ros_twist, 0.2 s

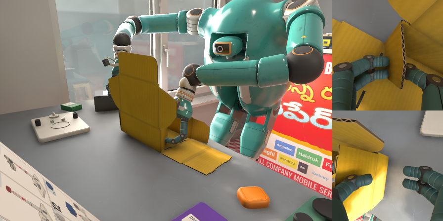R 550 -182 121, 35 42 -83, 20 -90 -37, 47, tips 0 -33 130, 12 31 130, -12 31 130. L 550 65 19, 52 -1 -85, 39 -89 25, 0, tips 0 12 129, 12 -5 130, -12 -5 130. Base. Camera 982 539 344, -64 -70 -32, -74 68 0

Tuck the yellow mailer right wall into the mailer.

right_twist: {linear: {x: 0.003, y: 0.128, z: -0.010}, angular: {x: -0.13, y: -0.21, z: -0.07}}
right_gripper: {position: 0.048}
right_thumb: {thumb_x: 0.000, thumb_y: -0.004, thumb_z: -0.005}
right_index: {index_x: 0.000, index_y: 0.000, index_z: 0.000}
right_middle: {middle_x: 0.000, middle_y: 0.000, middle_z: 0.000}
left_twist: {linear: {x: 0.000, y: 0.000, z: 0.000}, angular: {x: 0.00, y: 0.00, z: 0.00}}
left_gripper: {position: 0.001}
left_thumb: {thumb_x: 0.000, thumb_y: 0.000, thumb_z: 0.000}
left_index: {index_x: 0.000, index_y: 0.000, index_z: 0.000}
left_middle: {middle_x: 0.000, middle_y: 0.000, middle_z: 0.000}
cmd_vel: {linear: {x: 0.000, y: 0.000}, angular: {z: 0.00}}
